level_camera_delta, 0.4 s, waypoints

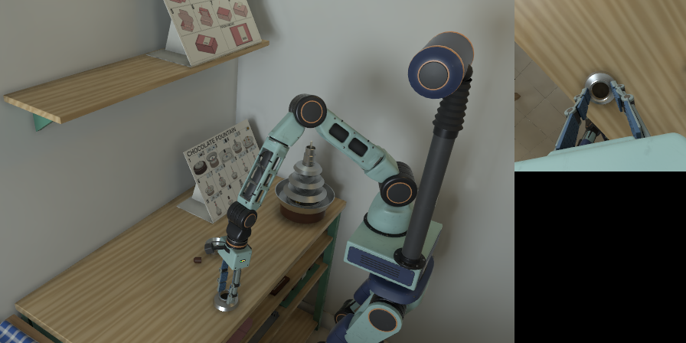R -29 1073 1108, -12 99 -8, -53 0 85, 48. Base. Camera 1897, 3 50 87, 100 -6 0

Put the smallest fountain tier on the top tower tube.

R551406594501508500488 B500500500
